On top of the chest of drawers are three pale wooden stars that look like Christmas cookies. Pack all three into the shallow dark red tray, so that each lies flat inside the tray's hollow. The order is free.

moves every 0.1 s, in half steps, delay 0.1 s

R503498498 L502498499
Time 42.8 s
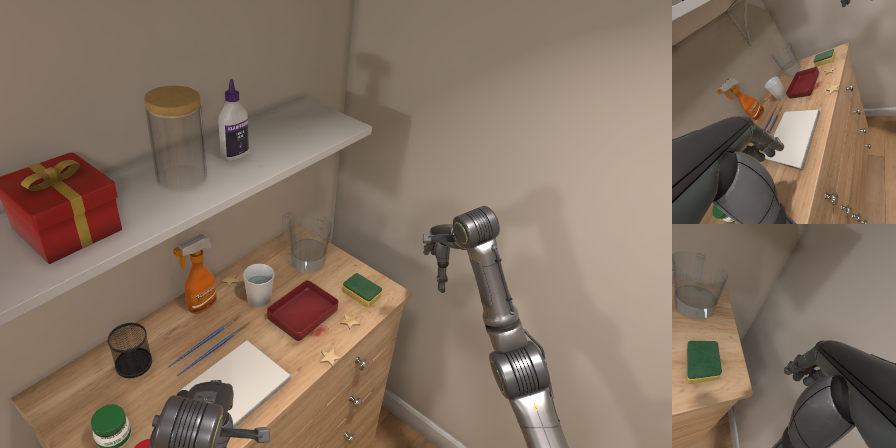C537 R584718495500600500493500600114t518487647i525624648m505625649r485625645l467623622e622728426 L470718376500600500508500400114t518513647i525376648m505376649r485375645l467377622e459724292

hold
Li501500500r500512501l500503502
Li502500500m501500500r500549492l502526508
Li503500500m502500500r502569465l507563495
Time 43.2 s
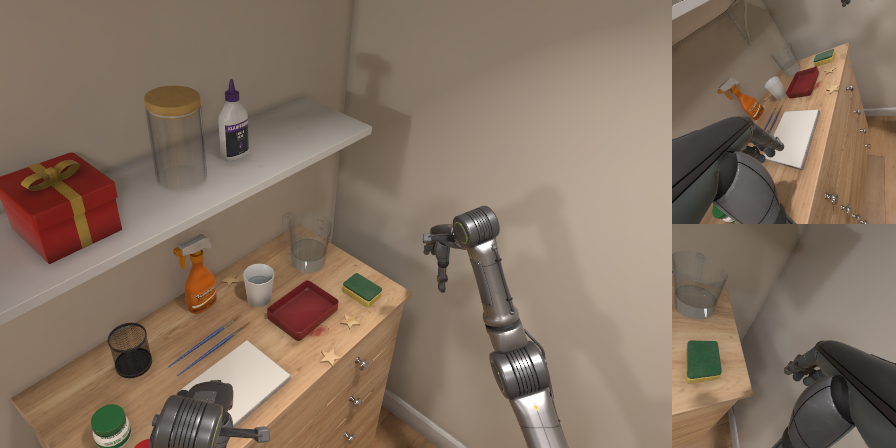C537 R584718495500600500493500600114t518487647i525624648m505625649r485625645l467623622e622727426 L470718376500600500508500400114t518513647i526376649m505376649r485384646l467380624e459724292

Lm502500500r503557437l509571461
Lm502500500r503525446l506544446
Ll501511459
Ll500499485
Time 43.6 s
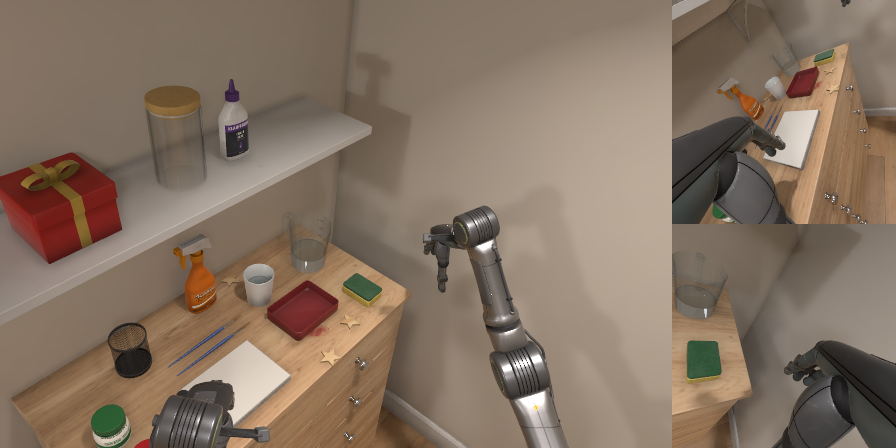C537 R584718495500600500493500600114t518487647i525624648m505625649r485625645l467623622e622727426 L470718376500600500508500400114t518513647i528376648m507376649r488452582l475455582e459724292

Lr500500498l500498495
R502498496 L503496498l501499497
R502492496e498494501 L503490498l501500498e498492501
R502482496e498484501 L503480498l500500498e497484502
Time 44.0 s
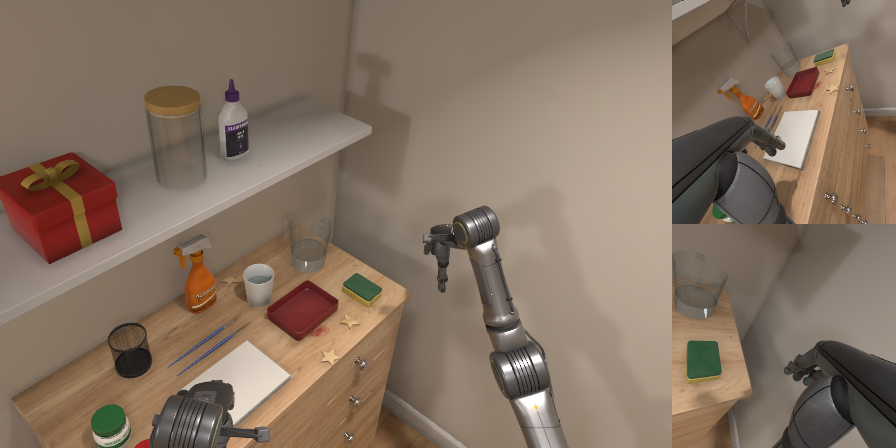C537 R584718495500600500493500600114t518487647i525624648m505625649r485625645l467623622e622727426 L470718376500600500508500400114t518513647i528376648m508376649r488452579l475453573e459724292

R502470499e498472501 L502468496e497472502
R502460499e497460499 L502458496l500500499e495462503
R502450499e499450498 L501450497e497452502
R502440496e497436492 L502440499e502444503
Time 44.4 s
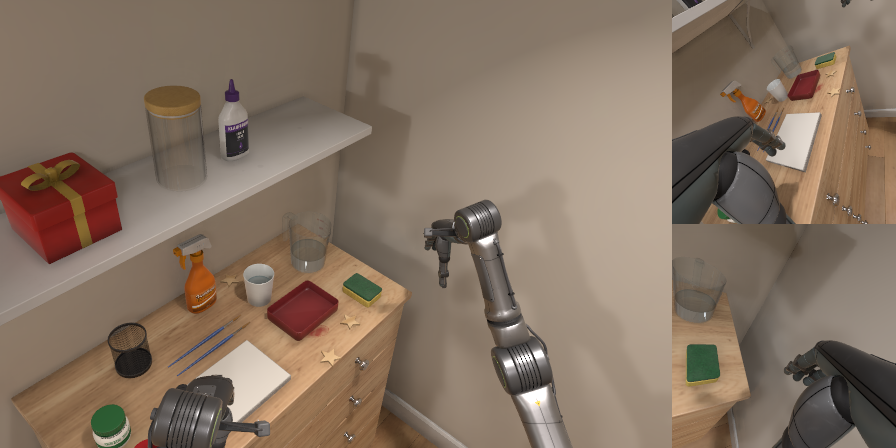C537 R584713495500600500493500600114t518487647i525624648m505625649r485625645l467623622e622724426 L470713376500600500508500400114t518513647i528376648m508376649r488452579l474453571e459720292

R502430496e496420479 L502432499e511434502
R503430498e496420479 L503430498e511434502
R503434498e497430488 L503436498e504438502
R503438498e497438495 L503438498e499442503
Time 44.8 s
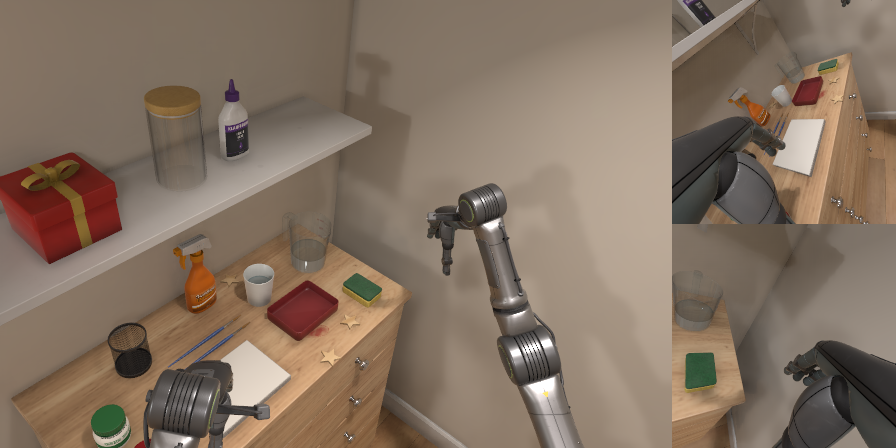C537 R584703495500600499493501600114t518487647i525624648m505625649r485625645l467623622e621712424 L470703376500600500508500400114t518513647i528376648m508376649r488452579l474454571e461710292

R502442499e499442498 L502440499e498442504
R501444497e499448503 L502442499e497446502
R502442496e498446501 L503442498e497446502
R502442496e497444499 L503442498e497444502
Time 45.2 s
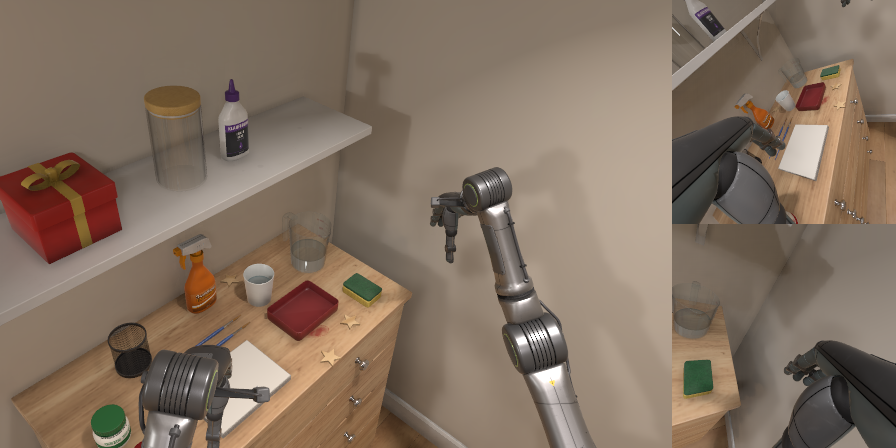C537 R584693495500600500493500600114t518487647i525624648m505625649r485625645l467623622e621702423 L470693376500600500508500400114t518513647i528376648m508376649r488452579l474454571e461700292

R503442498e498444501 L502442499e497444502
R503442498e499442498 L503440498e497444502
R503440498e498438497 L503438498e499442503
R503442498e499442498 L503440498e497444502
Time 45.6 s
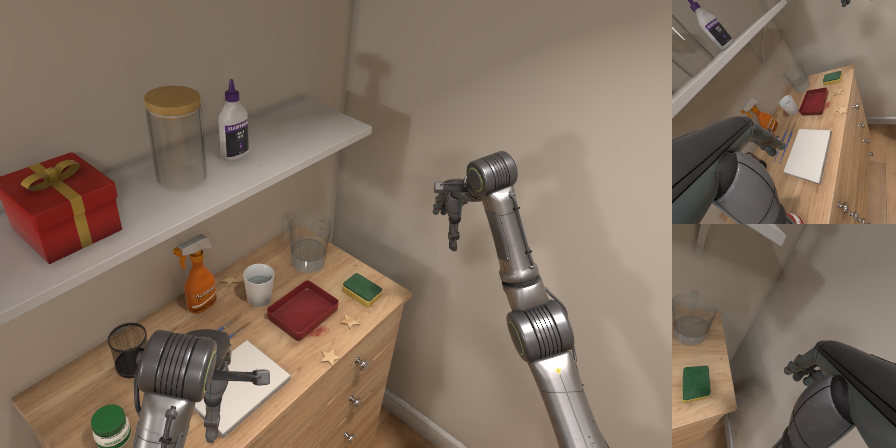C537 R584684495500600500493500600114t518487647i525624648m505625649r485625645l467623622e621693423 L470684376500600500508500400114t518513647i528376648m508376649r488452579l474454571e461691292

R502440496e498440497 L502440499e498442504
R502442496e498446501 L501442497e495446503
R502442496e499442498 L502442499e497444502
R503440498e498440497 L503440498e499444503
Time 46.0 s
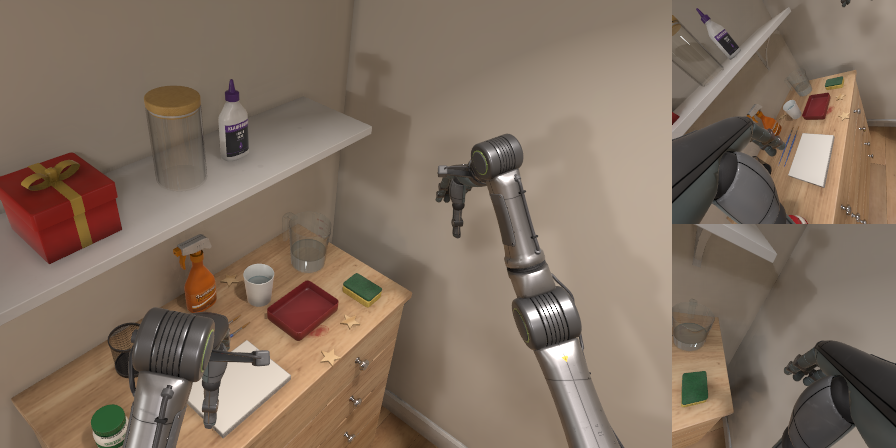C537 R584675495500600500493500600114t518487647i525624648m505625649r485625645l467623622e621684423 L470675376500600500508500400114t518513647i528376648m508376649r488452579l474454571e461682292

R503440498e498440497 L503440498e499442503
R503440498e499440498 L503440498e498442501
R502442496e498446501 L502442496e495444503
R502442496e497444499 L502440496e497444502
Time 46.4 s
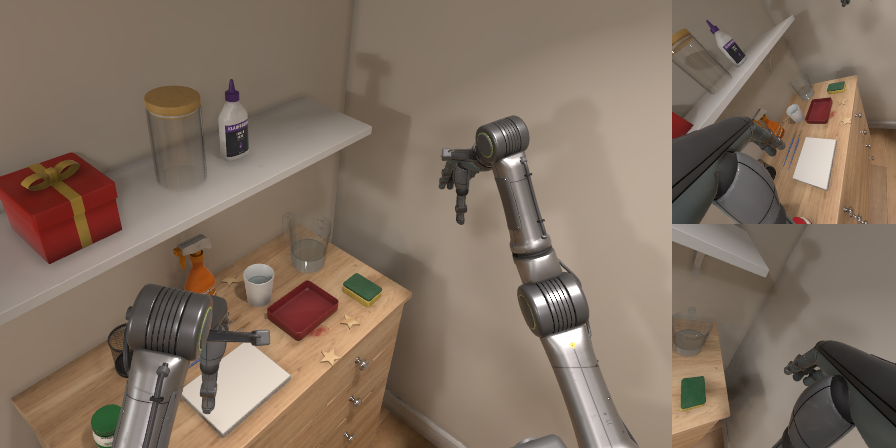C537 R584665495500600500493500600114t518487647i525624648m505625649r485625645l467623622e621674423 L470665376500600500508500400114t518513647i528376648m508376649r488452579l474454571e461672292

R502442496e499442498 L503440498e499442503
R503442498e499442498 L503440498e499442503
R505442497e499442498 L503440498e498444504
R505444497e498446501 L503442498e495446503
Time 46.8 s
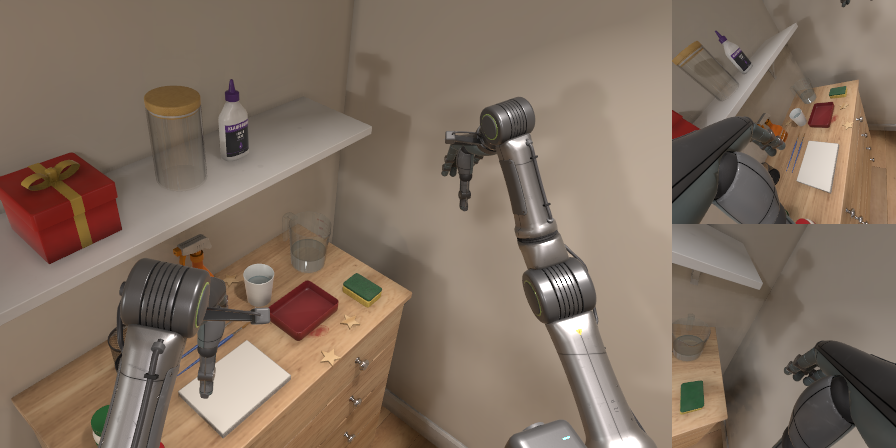C537 R584656495500600500493500600114t518487647i525624648m505625649r485625645l467623622e621665423 L470656376500600500508500400114t518513647i528376648m508376649r488452579l474454571e461663292

R502444496e498446501 L502444499e495446503
R502446496e500452507 L502446499e492448503
R502452496e499464517 L503452498e484454505
R503464498e502474518 L502462496e485464503
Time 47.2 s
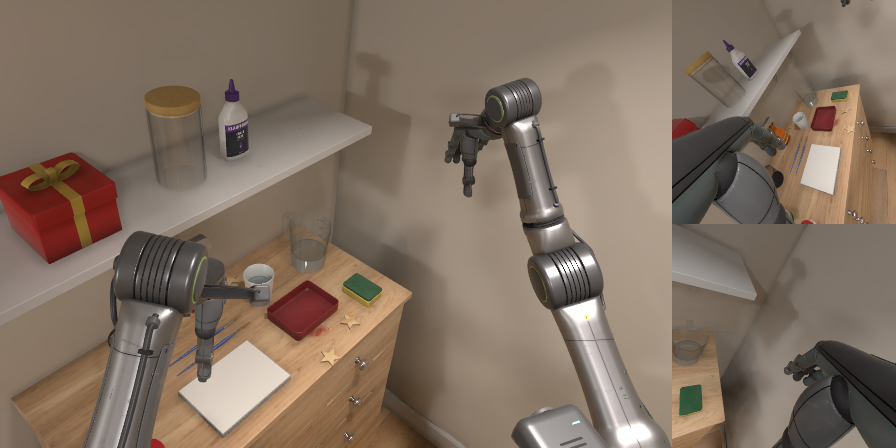C537 R584647495500600500493500600114t518487647i525624648m505625649r485625645l467623622e621657424 L470647376500600500508500400114t518513647i528376648m508376649r488452579l474454571e461654292

R503474498e500482512 L503474498e488476503
L503484498
hold
L502494496
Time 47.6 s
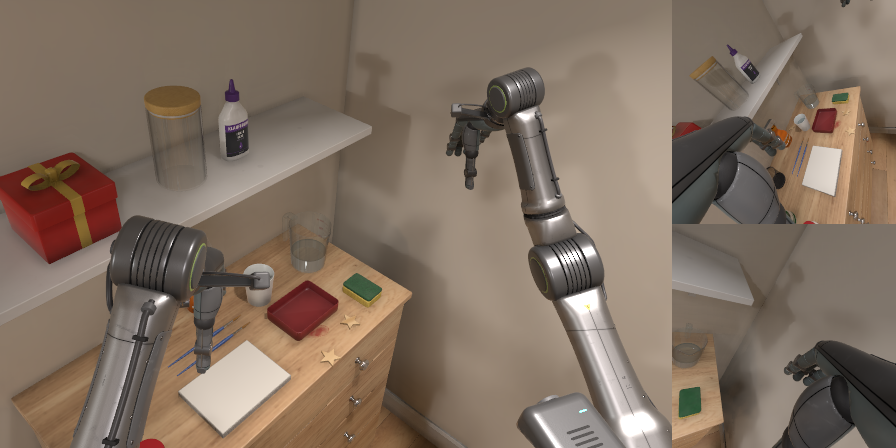C537 R584643496500600500493500600114t518487647i525624648m505625649r485625645l467623622e622653427 L470644376500600500508500400114t518513647i528376648m508376649r488452579l474454571e459649292

hold
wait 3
L502498499
L501502502
L498508508498500501500
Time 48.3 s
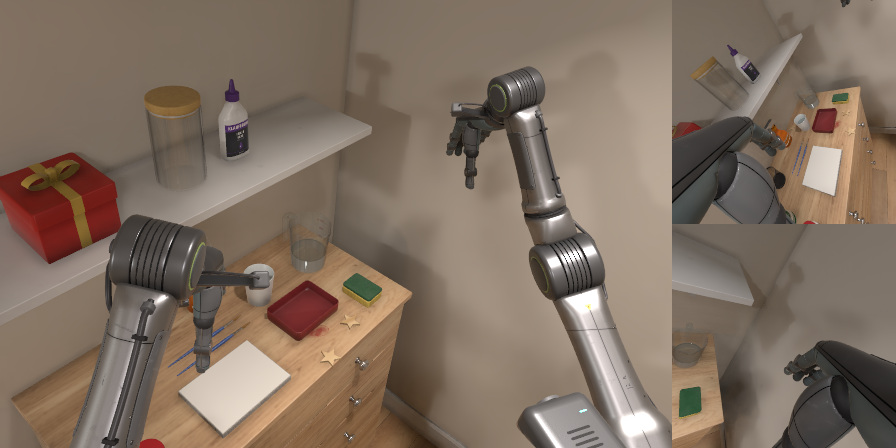C537 R584643495500600500493500600114t518487647i525624648m505625649r485625645l467623622e622653426 L470643376500600500508500400114t518513647i528376648m508376649r488452579l474454571e459649292

L494516516
L489526524496502501500
L486534530496502501500
L485542536494504502500
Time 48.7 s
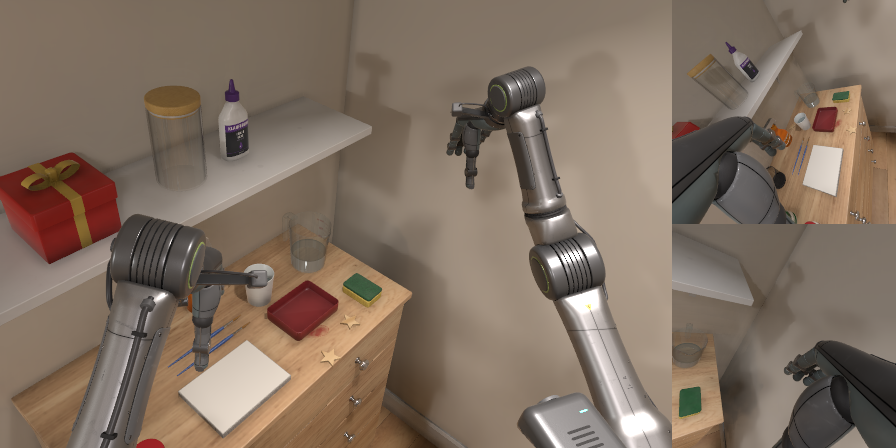C537 R584643495500600500493500600114t518487647i525624648m505625649r485625645l467623622e622653426 L469646378500600499507499400114t518513647i528376648m508376649r488452579l474454571e457650294

L482550543494504502500
L483558547492504503500
L482568552492504503500
L484574556492506503500
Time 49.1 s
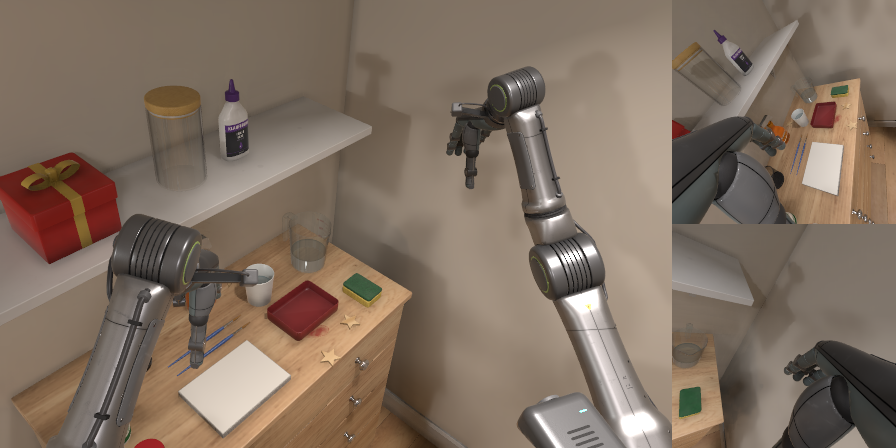C537 R584643495500600500493500600114t518487647i525624648m505625649r485625645l467623622e622653426 L465654385499600495505495400114t518513647i528376648m508376649r488452579l474454571e451653299

L487582561494508502500
L489586564494508502500
L492592565494510502500
L496596564494510502500
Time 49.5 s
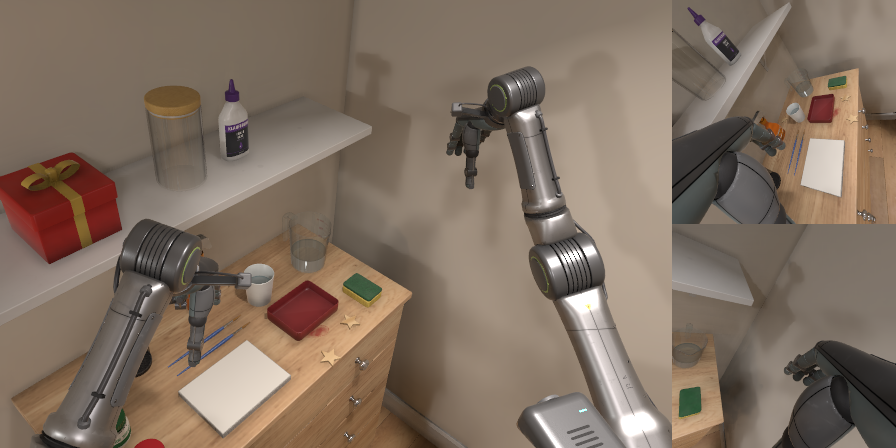C537 R584643495500600500493500600114t518487647i525624648m505625649r485625645l467623622e622653426 L462667394498600490502490400114t518513647i528376648m508376649r488452579l474454571e442660309

L502602565495512503500
L509604566495512503500
L515606564498512504500
L522604560499514503500
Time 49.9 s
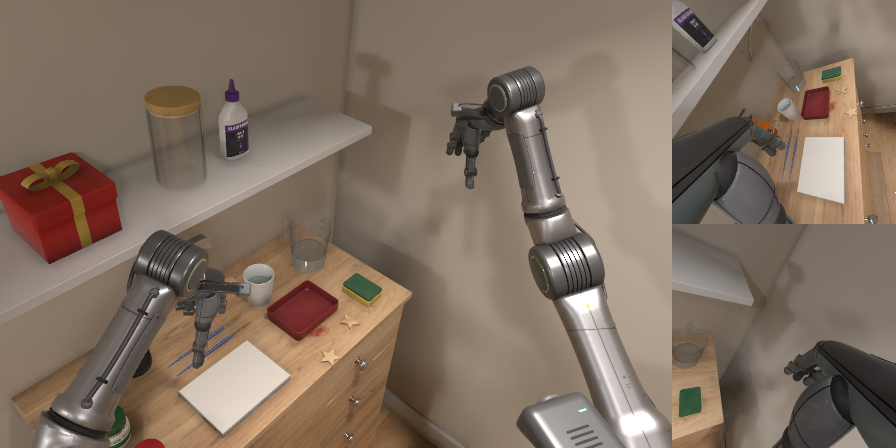C537 R584643496500600500493500600114t518487647i525624648m505625649r485625645l467623622e622653426 L462683405497599487496487401114t518513647i528376648m508376649r488452579l474454571e433670320

L528604558503516501500e454590583
L532602556503516501500e460592578
L538600551504516499500e465594578
L542594547504514499500e471592573
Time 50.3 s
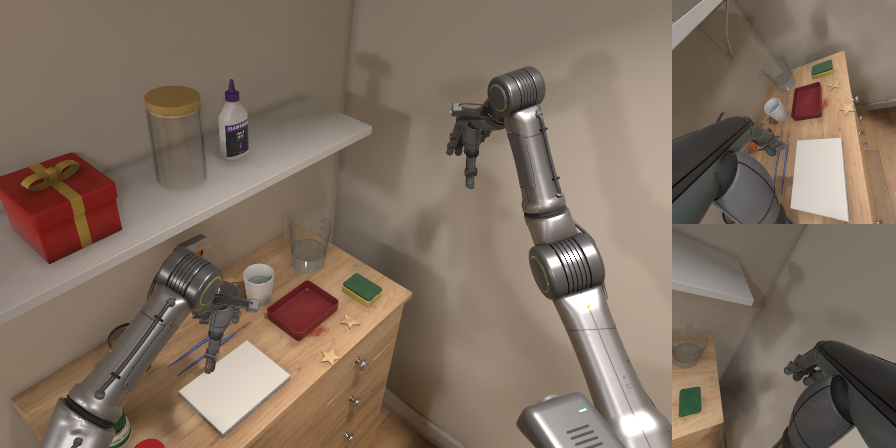C537 R584643495500600500493500600114t518487647i525624648m505625649r485625645l467623622e622653426 L465701415495599486488486402114t518513647i528376648m508376649r488452579l474454571e426682332

L549590542506514498500e478590569
L551584538508516497500e482588564
L552578533508516497500
L552572528508514495500
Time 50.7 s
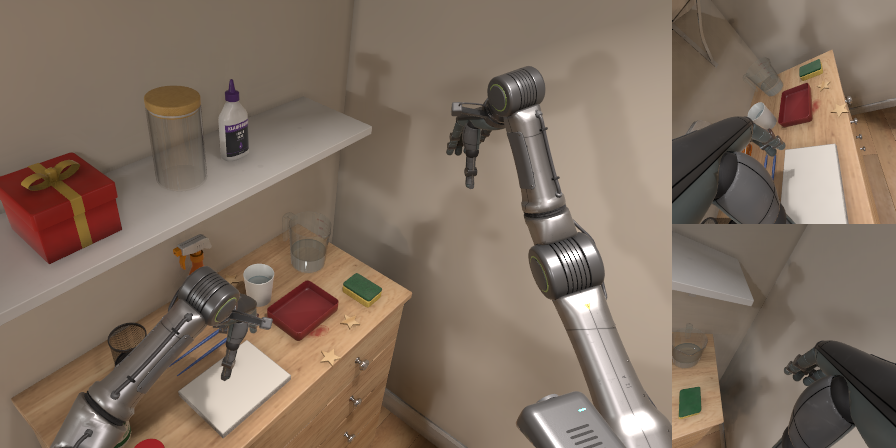C537 R584643496500600500493500600114t518487647i525624648m505625649r485625645l467623622e622653426 L472716423494599489480488403114t518513647i528376648m508376649r488452579l474454571e422696343

L551564524508512495500
L551558519508512495500
L551550517508512495500
L548544514508510495500
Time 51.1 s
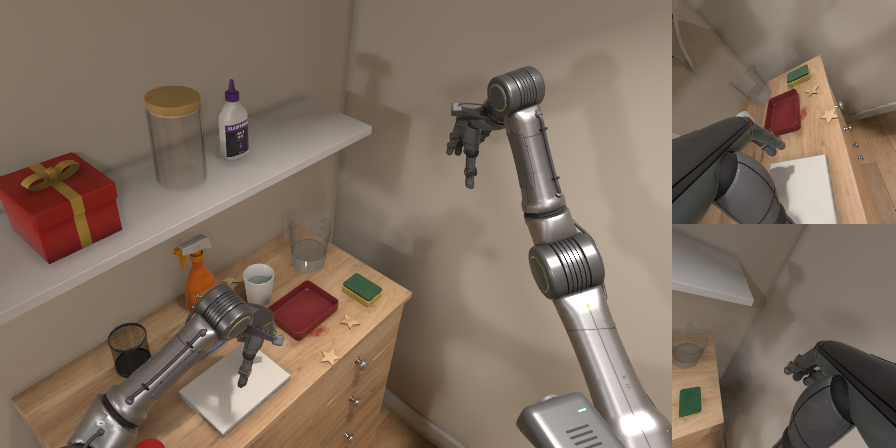C537 R584643495500600500493500600114t518487647i525624648m505625649r485625645l467623622e622653426 L480728428496600494472493404114t518513647i528376648m508376649r488452579l474454571e421709351

L543536510507508496500
L536530508507508496500
L529524505505506497500
L524518504505504497500
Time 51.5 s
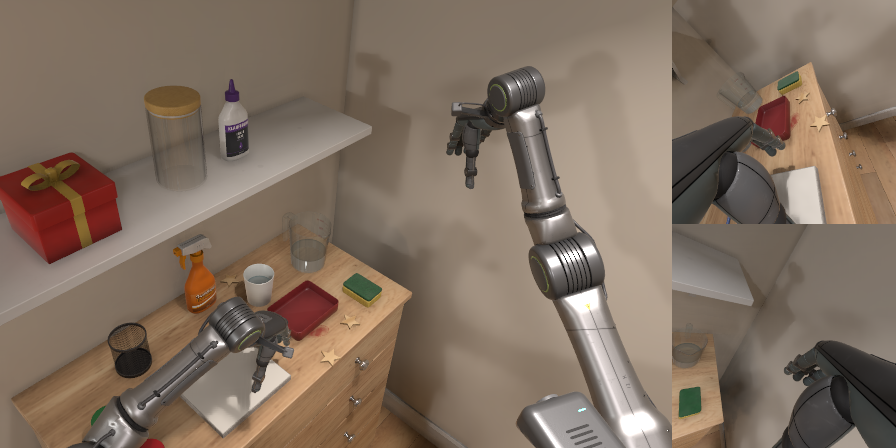C537 R584643496500600500493500600114t518487647i525624648m505625649r485625645l467623622e622653426 L487735430498600498467498406114t518513647i528376648m508376649r488452579l474454571e422718357

L517510501503504498500
L512504500
hold
hold
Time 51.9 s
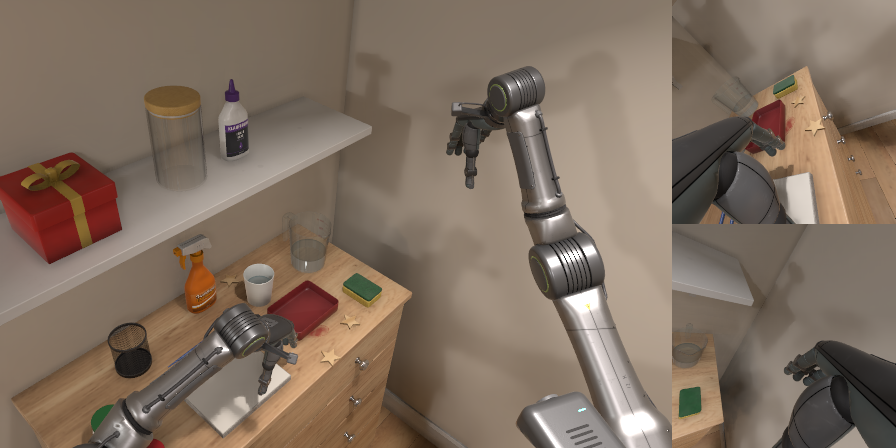C537 R584643495500600500493500600114t518487647i525624648m505625649r485625645l467623622e622653426 L490737431500600500465500406114t518513647i528376648m508376649r488452579l474454571e422721358

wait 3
L502496496
L504496495
hold
hold
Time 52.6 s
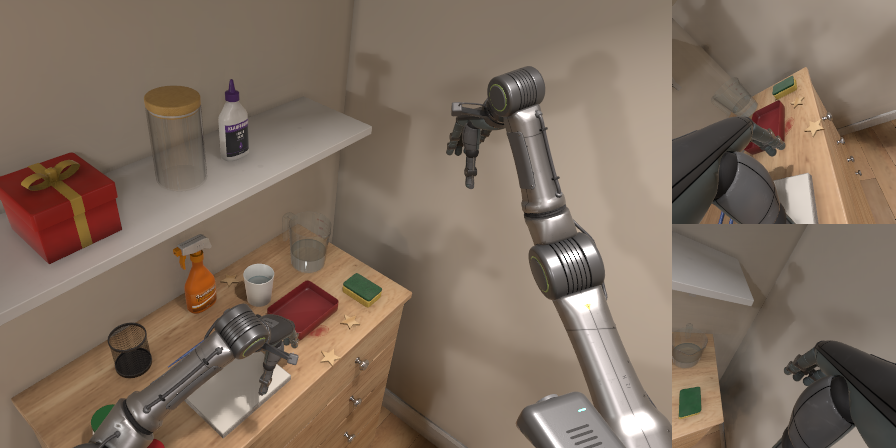C537 R584643495500600500493500600114t518487647i525624648m505625649r485625645l467623622e622653426 L490737431500600500464500407114t518513647i528376648m508376649r488452579l474454571e422721358

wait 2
R504498495
R504494495e497496499
R504490495e497490499
R505484497e497486499 Le500502500
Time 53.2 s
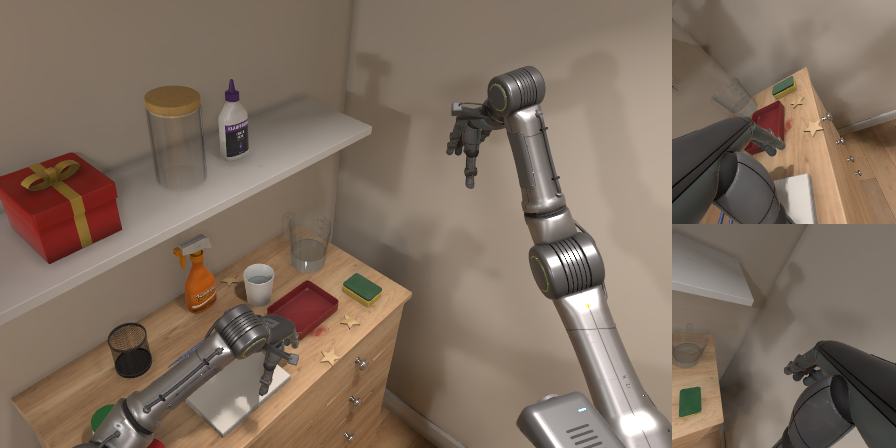C537 R584643495500600500493500600114t518487647i525624648m505625649r485625645l467623622e622653426 L490737431500600500464500407114t518513647i528376648m508376649r488452579l474454571e422721358

R505482497e497480499 Le500500500
R503476498e497476499 Le501498497
R502472496e496470498 Le499496496
R502466496e496466498 Le498496494
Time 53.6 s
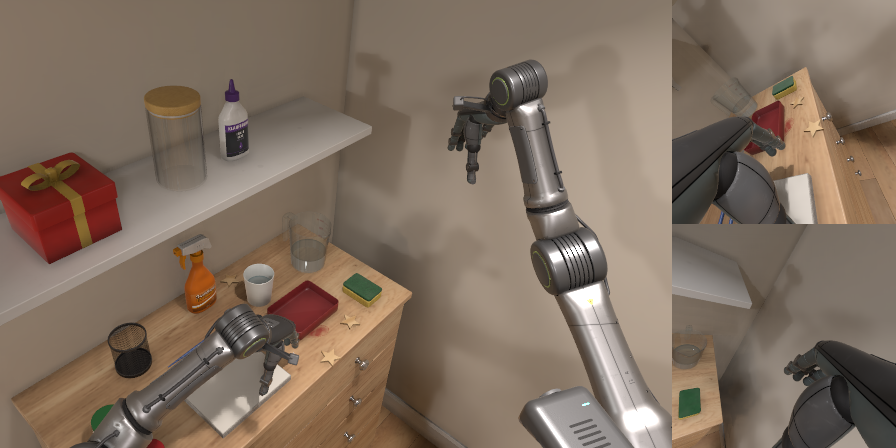C537 R584639496500600500493500600114t518487647i525624648m505625649r485625645l467623622e622650426 L491737431500600500464500407114t518513647i528376648m508376649r488452579l474454571e422720358

R504462495e496462498 L501500497e500496493
R504458495e498458497 Le500494493
R504456495e497456499 Le500494493
R502452496e497452499 Le500494493
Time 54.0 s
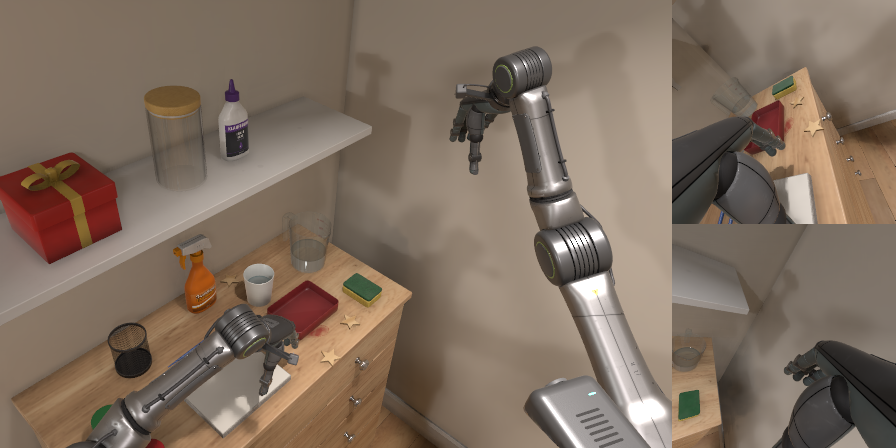C537 R584633495500600500493500600114t518487647i525624648m505625649r485625645l467623622e622644426 L490738431500600500464500407114t518513647i528376648m508376649r488452579l474454571e422718356

R503450498e497448499 Le503496493
R503446498e496446498 Le504498495
R505444497e498444497 Le506502494
R504442495e497440495 L503498498e508504495
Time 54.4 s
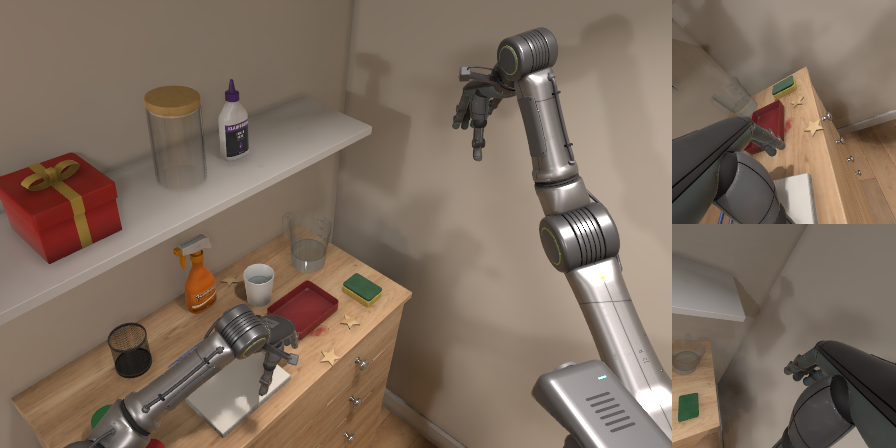C537 R584625496500600500493500600114t518487647i525624648m505625649r485625645l467623622e622636426 L490738431500600500464500407114t518513647i528376648m508376649r488452579l474454571e422716354

R504440495e497436492 Le508506495
R504438495e496432491 Le510508493
R502438496e495432489 Le513508494
R503436498e495432489 Le515510493
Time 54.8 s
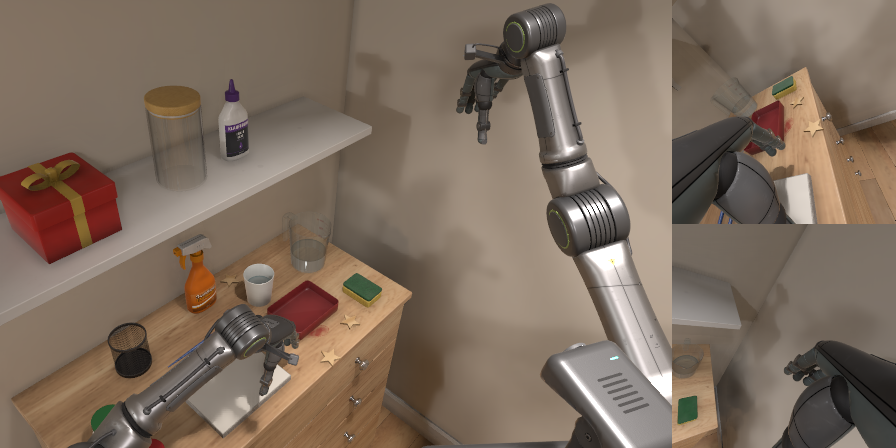C537 R584616495500600500493501600114t518487647i525624648m505625649r485625645l467623622e622626426 L490738431500600500464500407114t518513647i528376648m508376649r488452579l474454571e423715353

R502436496e496432491 Le516510492
R504436495e497434492 Le518512491
R504438495e497436495 Le520512490
R504440495e498440497 Le521512489
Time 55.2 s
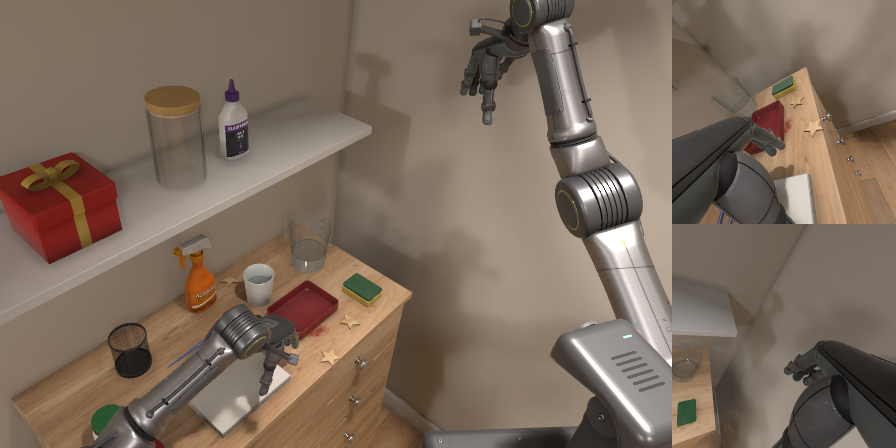C537 R584605495500600500493500600114t518487647i525624648m505625649r485625645l467623622e621615424 L490738431500600500464500407114t518513647i528376648m508376649r488452579l474454571e425716351

R505442497e498442497 Le523512488
R504444495e497444499 Le525510486
R505446497e498448501 L502496499e526510485
R504448495e497452507 Le527508487
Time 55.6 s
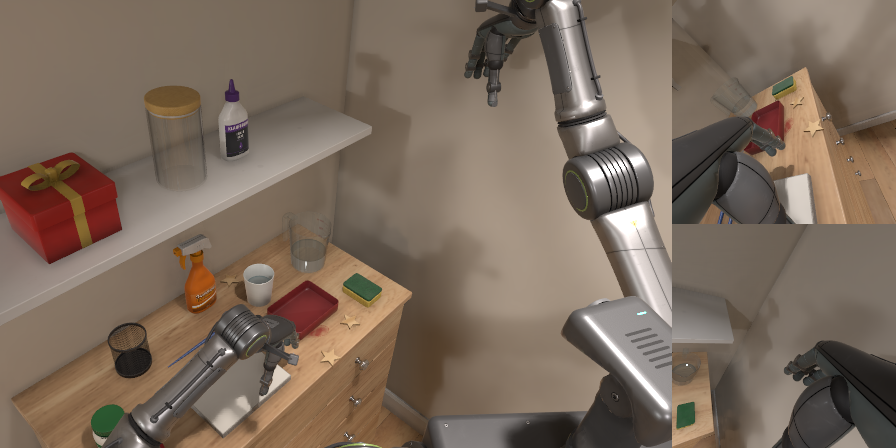C537 R584596495500600500493500600114t518487647i525624648m505625649r485625645l467623622e621606424 L490738431500600500464500407114t518513647i528376648m508376649r488452579l474454571e428717349

R504452495e499458510 Le531508485
R504456495e498460508 Le528508484
R505458497e498460504 Le526506485
R505462497e497462499 L502496496e523504488
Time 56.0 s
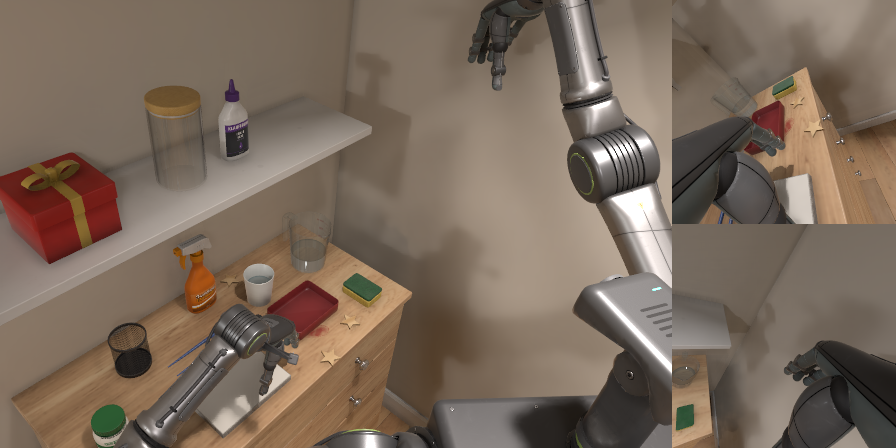C537 R584588495500600500493500600114t518487647i525624648m505625649r485625645l467623622e622599426 L490738431500600500464500407114t518513647i528376648m508376649r488452579l474454571e433718346

R504466495e498464497 Le520504490
R504470495e497468495 Le519502492
R504474495e497472495
R504478495e497476495
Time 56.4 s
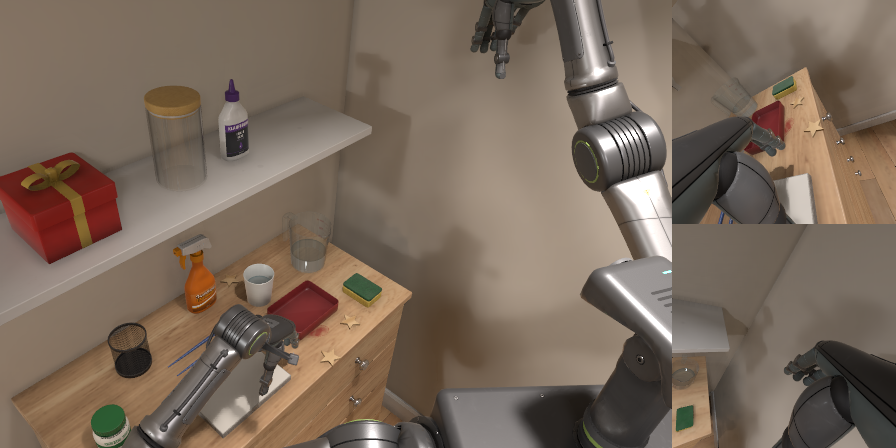C537 R584583495500600500493500600114t518487647i525624648m505625649r485625645l467623622e622594427 L490737431500600500464500407114t518513647i528376648m508376649r488452579l474454571e436718344

R504484495e497482495 L502496499
R504490495e498488497
hold
hold
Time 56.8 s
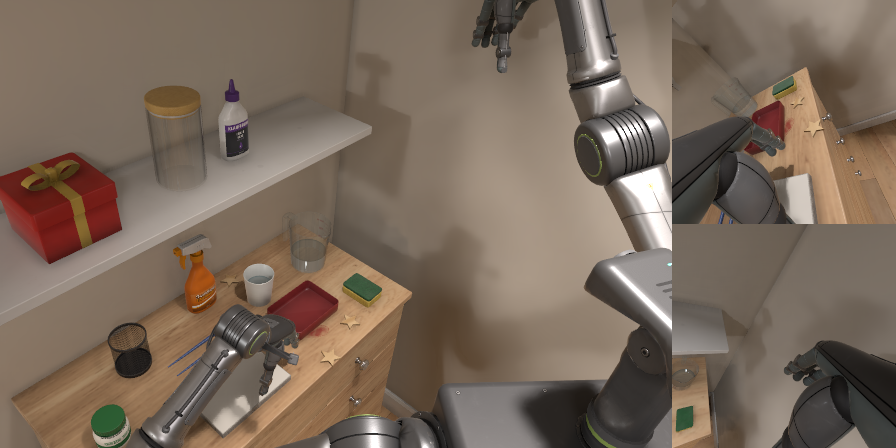C537 R584581495500600500493500600114t518487647i525624648m505625649r485625645l467623622e622591426 L490737431500600500464500407114t518513647i528376648m508376649r488452579l474454571e437718343

hold
L506498506t500499500i500503501m500501500
L513498516503498501500t500496501i500507501m500504500
L521500529t500493501i500509501m500507500
L529502541504498502500t500491501i500510500m500510500
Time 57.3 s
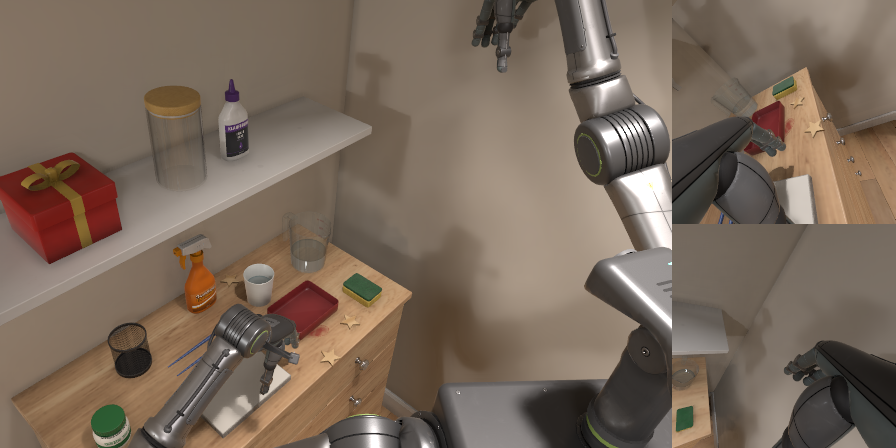C537 R584581495500600500493500600114t518487647i525624648m505625649r485625645l467623622e622591427 L491738432500600500465500407114t518511647i528380650m508377649r488452579l474454571e439719344

L538504551504498502500t500490500i500509499m500511500
L547504558t500490500i500510500m500511500
L554502558503498501500t500490500i500510500m500510500
L562502555t500489500i500510500m500510500
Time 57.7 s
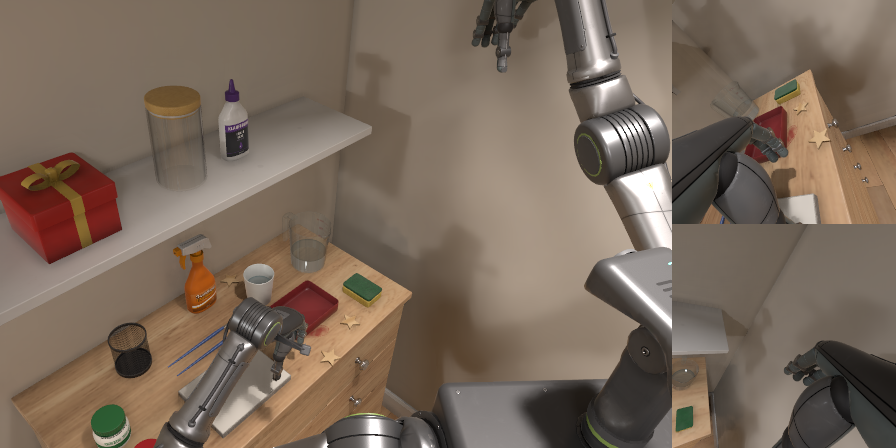C537 R584581496500600500493500600114t518487647i525624648m505625649r485625645l467623622e622591427 L496739440499600502466502406089t518499648i528393649m508390649r488452579l474454571e449730354

R504498495 L566500550t500489500i500510500m500510500
L571500547500500500500t500490500i500510500m500511500
L573500543t500490500i500505500m500511500
L574504538497502499500t500491500i500505500m500505500
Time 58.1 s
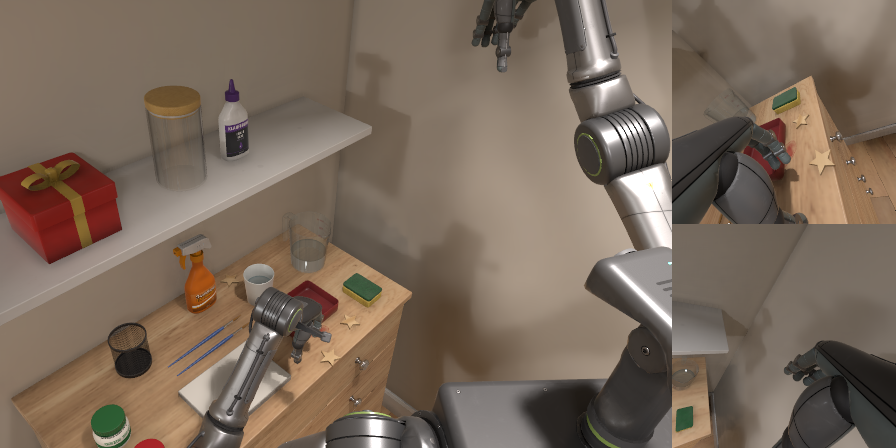C537 R584580496500600500493500600114t518487647i525624648m505625649r485625645l467623622e622590426 L506739449500600503466502406063t518486648i528406649m508404649r488452579l474454571e466740367

L569508529496502501500t500498500i500504500m500505500
L560512523496502501500t500497500
L545516514497502499500
L529516508t500491499i500504499m500504499r500500497l501500498
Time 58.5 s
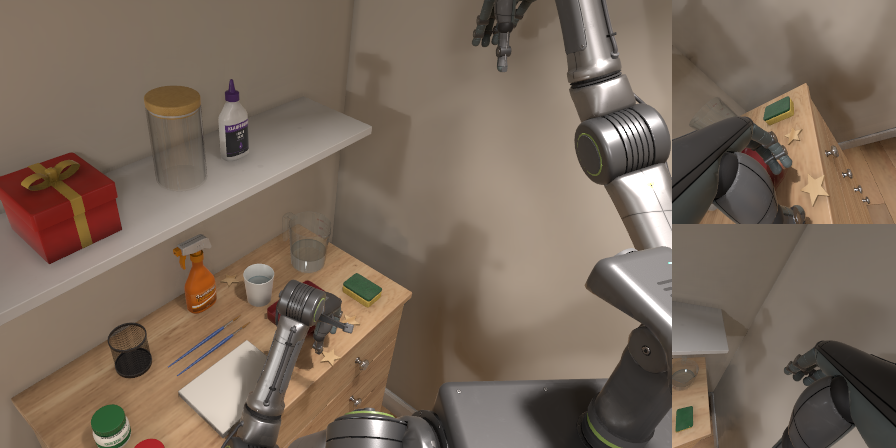C537 R584580496500600500493500600114t518487647i525624648m505625649r485625645l467623622e621590426 L517741454500600501465500406049t518479648i528412649m508412649r488452579l474454571e484747377

Lt500499500i500501500m500501500r500501500l501500500
L506506498i500499500m500499500r500500501
Ll500500501
Lt500501500i500499500m500499500
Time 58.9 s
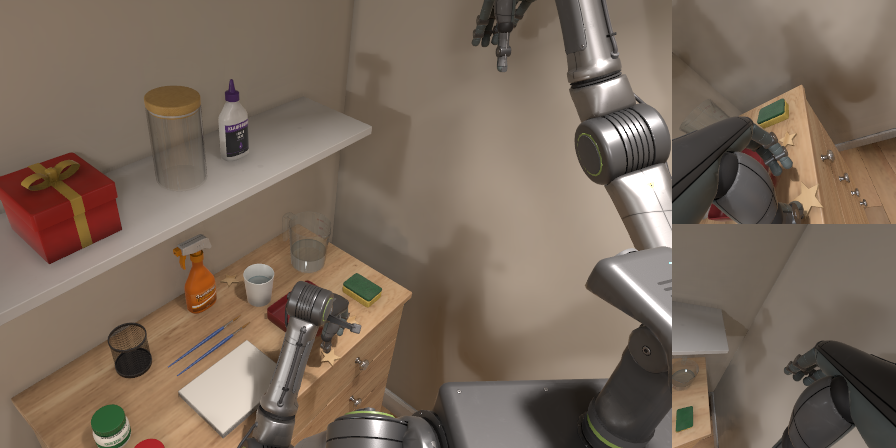C537 R584580495500600500493500600114t518487647i525624648m505625649r485625645l467623622e621590426 L520743455500600500465500406044t518475648i528413649m508413649r488452578l475454571e489749377

hold
hold
L503516498
L503534498
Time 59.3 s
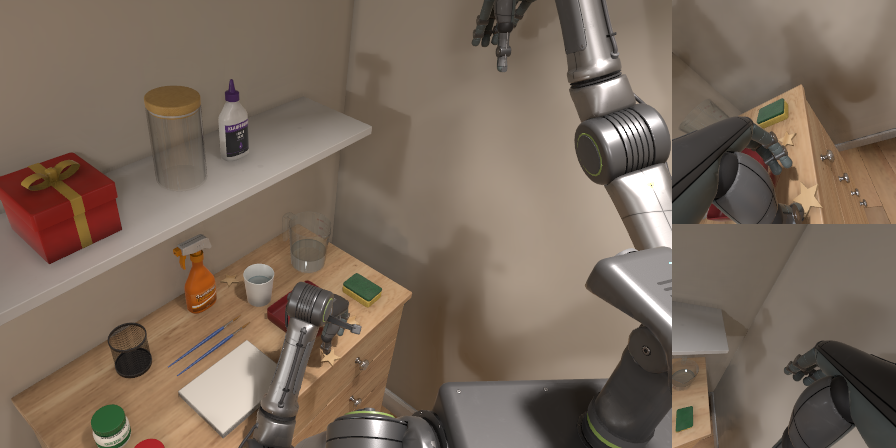C537 R584580496500600500493500600114t518487647i525624648m505625649r485625645l467623622e621590426 L520743455500600500465500406046t518476648i528412649m508412649r488452579l475454571e489749377

L503550498
L502550499
L501542497
L502528499
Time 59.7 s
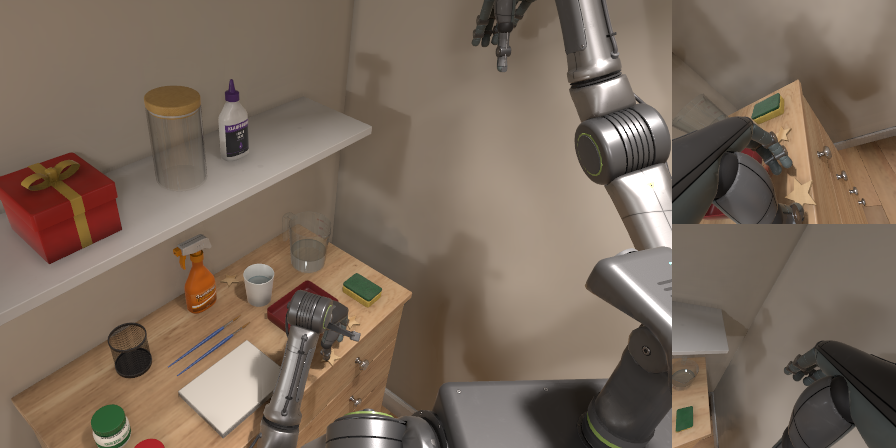C537 R584580496500600500493500600114t518487647i525624648m505625649r485625645l467623622e621590426 L520750455500600500465500406046t518476648i528412649m508412649r488452579l475454571e492752373

hold
hold
L503500498
hold
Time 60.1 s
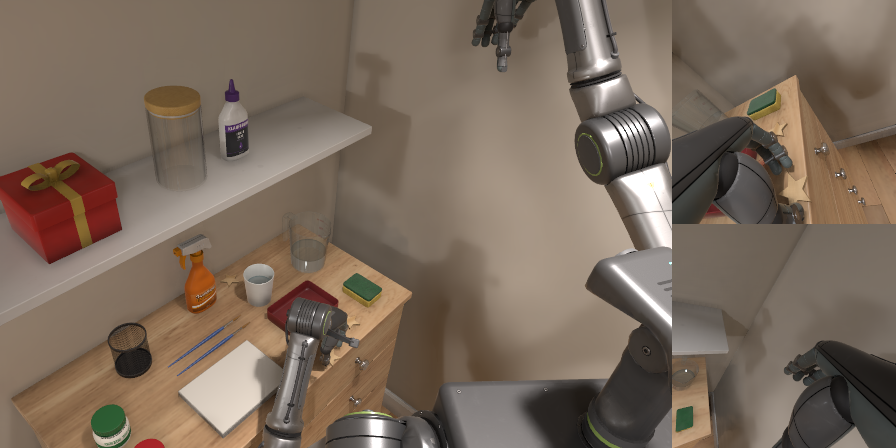C537 R584580495500600500493500600114t518487647i525624648m505625649r485625645l467623622e621590426 L520754455500600500465500406046t518476648i528412649m508412649r488452579l475454571e494754370

hold
hold
L502500499
L502502499
L502506499
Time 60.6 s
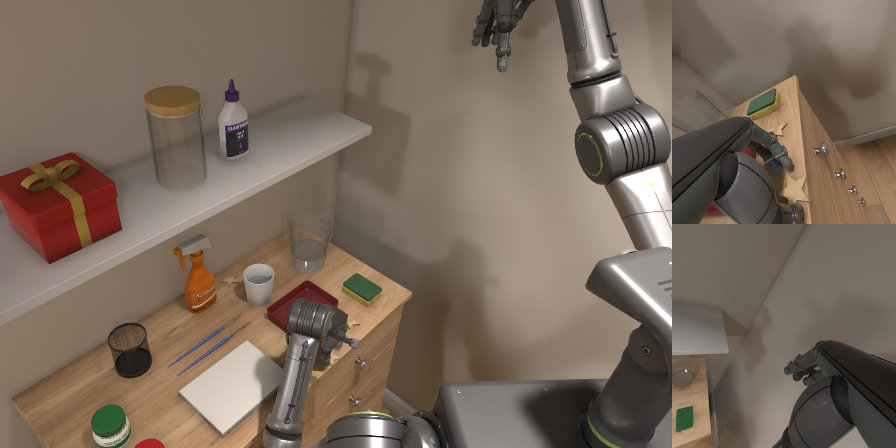C537 R584580495500600500493500600114t518487647i525624648m505625649r485625645l467623622e621590426 L521754455500600500465500406046t518476648i528412649m508412649r488452579l475454571e494754370

L501508497
L501510497
L501510497
L503510498
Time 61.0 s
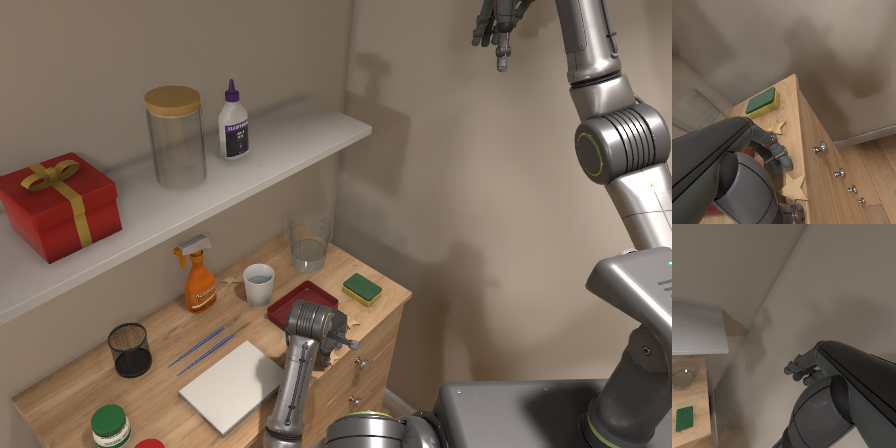C537 R584580496500600500493500600114t518487647i525624648m505625649r485625645l467623622e621590426 L520756455500600500465500406046t518476648i528412649m508412649r488452579l475454571e495755369

L503510498
L502498499
hold
hold
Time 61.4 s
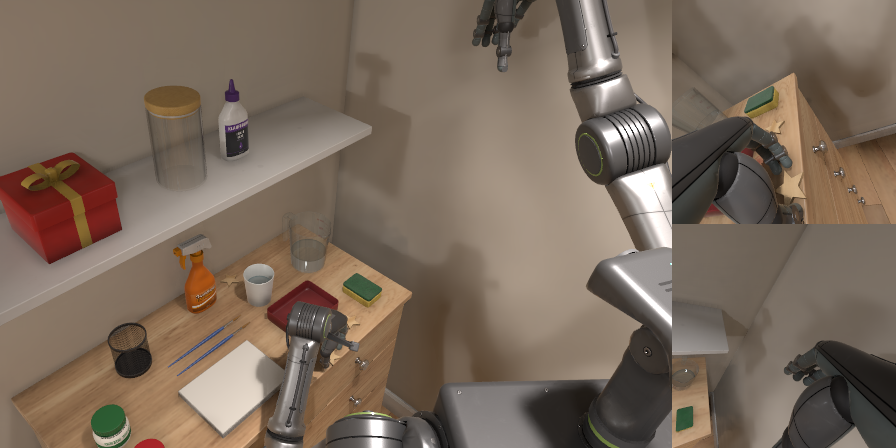C537 R584580495500600500493500600114t518487647i525624648m505625649r485625645l467623622e621590426 L521756455500600500465500406046t517476648i528412649m508412649r488452579l475454571e495755369

hold
hold
hold
L503494498
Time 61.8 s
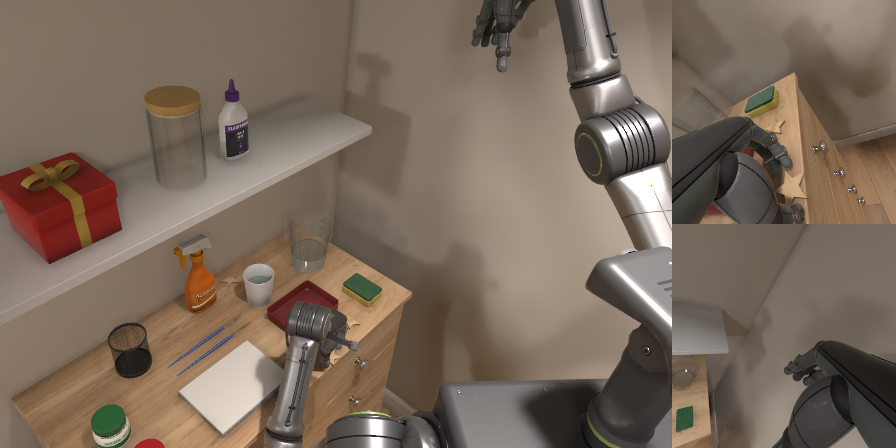C537 R584580496500600500493500600114t518487647i525624648m505625649r485625645l467623622e621590426 L520756455500600500465500406046t518476648i528412649m508412649r488452579l475454571e495755369

L503492498
hold
hold
hold
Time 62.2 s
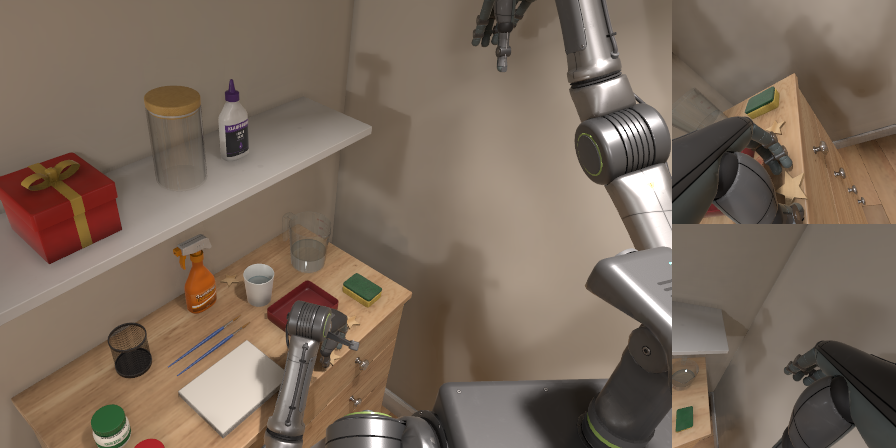C537 R584580496500600500493500600114t518487647i525624648m505625649r485625645l467623622e621590426 L521756455500600500465500406046t518476648i528412649m508412649r488452579l475454571e495755369

hold
Lt500496500i500503500m500503500
Lt500493500i500507500m500507500
Lt500490500i500510500m500510500
Lt500489500i500511500m500510500
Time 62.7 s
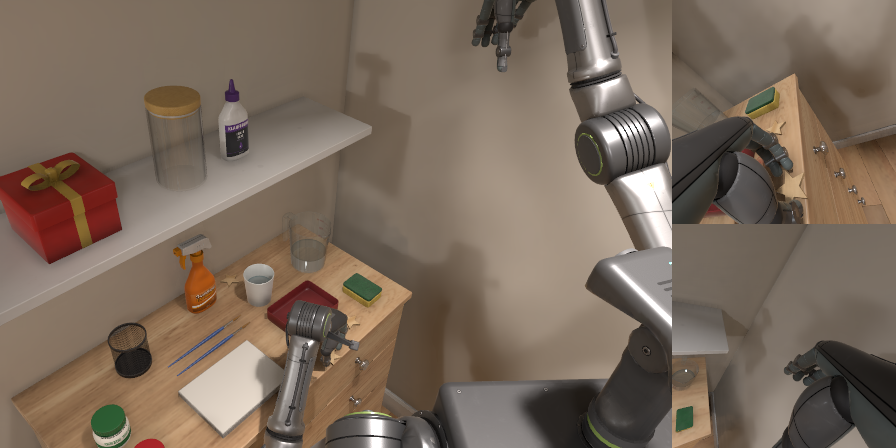C537 R584580496500600500493500600114t518487647i525624648m505625649r485625645l467623622e621590426 L521756455500600500465500406036t518471648i528417649m508417649r488452579l475454571e495755369

Lt500489500m500499500
Lt500499499i500500499m500501499r500500499l500500499
Lt501495497i499501498m500503498r500500496l501500497
Lt501492496i499503498m500506498
